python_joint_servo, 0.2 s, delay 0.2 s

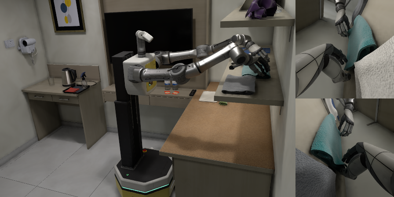R joints 89 40 -38 44 97 -59 -67, 925 -205 420, 63 13 -77, 22 92 33, 23, tips 16 36 132, 24 72 134, 6 78 135, -11 74 131. L joints 92 29 -45 46 89 -51 -52, 927 50 418, 62 -13 -78, -22 92 -32, 40, tips 14 -22 134, 25 -79 135, 6 -79 136, -12 -79 131. Torso joints 680. Base. Camera 872 -1828 887, -37 86 -36, 93 37 -7
right.servo_j([1.547, 0.693, -0.672, 0.766, 1.692, -1.024, -1.161])
right.gripper.move(0.023)
right.move_thumb(0.016, 0.036, 0.132)
right.move_index(0.024, 0.072, 0.134)
right.move_middle(0.006, 0.078, 0.135)
right.move_ring(-0.011, 0.074, 0.131)
left.servo_j([1.611, 0.504, -0.783, 0.802, 1.545, -0.885, -0.913])
left.gripper.move(0.040)
left.move_thumb(0.014, -0.022, 0.134)
left.move_index(0.025, -0.079, 0.135)
left.move_middle(0.006, -0.079, 0.136)
left.move_ring(-0.012, -0.079, 0.131)
torso.move(0.680)
base.move(0.000, 0.000, 0.000)

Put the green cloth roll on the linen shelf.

right.servo_j([1.553, 0.697, -0.664, 0.752, 1.697, -1.038, -1.175])
right.gripper.move(0.040)
right.move_thumb(0.014, 0.022, 0.134)
right.move_index(0.025, 0.078, 0.135)
right.move_middle(0.006, 0.078, 0.136)
right.move_ring(-0.011, 0.079, 0.131)
left.servo_j([1.614, 0.511, -0.776, 0.798, 1.552, -0.896, -0.923])
left.gripper.move(0.041)
left.move_index(0.025, -0.079, 0.136)
